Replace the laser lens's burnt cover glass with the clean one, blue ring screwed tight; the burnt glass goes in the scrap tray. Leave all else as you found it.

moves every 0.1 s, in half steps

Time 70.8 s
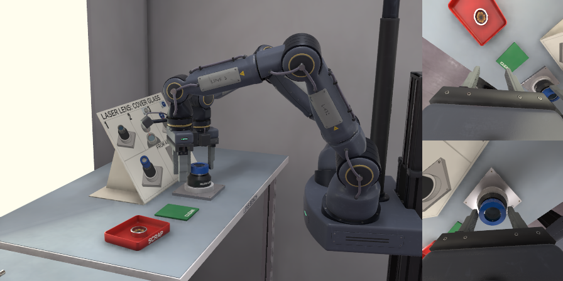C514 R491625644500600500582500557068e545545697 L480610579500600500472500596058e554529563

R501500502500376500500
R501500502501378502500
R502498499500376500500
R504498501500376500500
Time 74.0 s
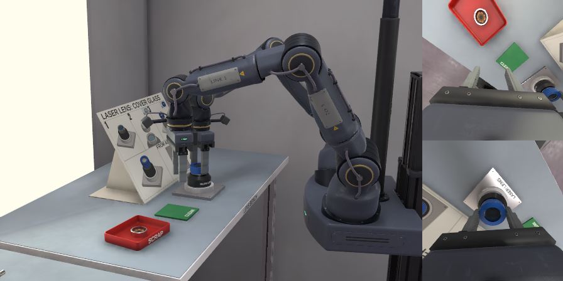C514 R491625644500600500550500413057e550538689 L480610579500600500472500596058e554529563

R503500503500620500500
R503500503500622500500e508490476
R503500503500622500500
R503500501500620500500
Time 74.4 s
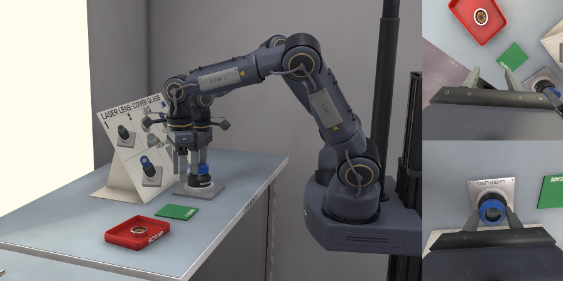C514 R491626645500600500456500410057e552536684 L480610579500600500472500596058e554529563

R503500501500620500500
R503500501500622500500
R503500501500622500500
R503500501498622501500
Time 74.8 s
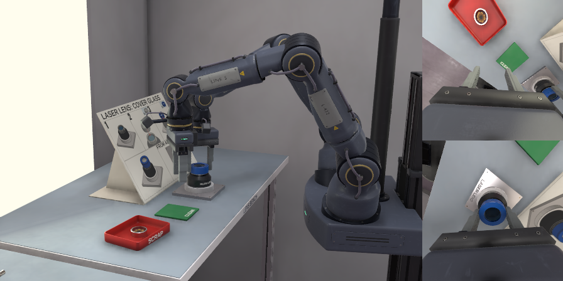C514 R491626645500600500403500477057e555534677 L480610579500600500472500596058e554529563

R503500501498622501500
R503500501500620500500
R503500501500618500500
R503500501500600500500e506500476
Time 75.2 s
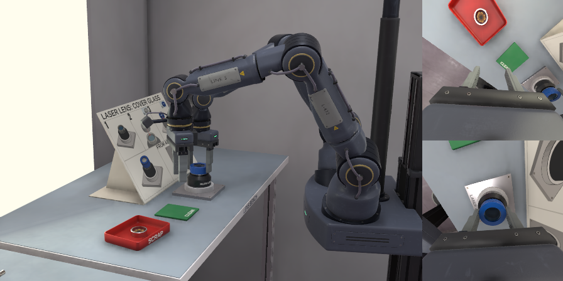C514 R491626645500600500413500549057e558532669 L480610579500600500472500596058e554529563

R503500501500576500500
R501500502500556500500
R501500502500542500500
R501500502501526502500
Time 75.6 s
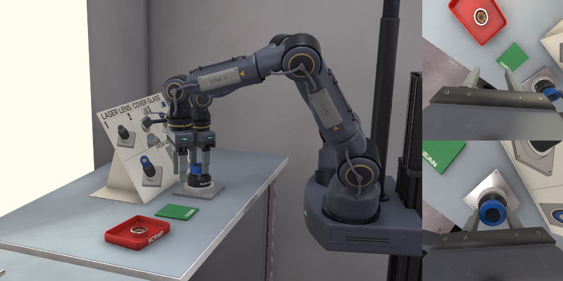C514 R491626644500600500443500582057e558532666 L480610579500600500472500596058e554529563

hold
hold
R503500503500506500519
hold
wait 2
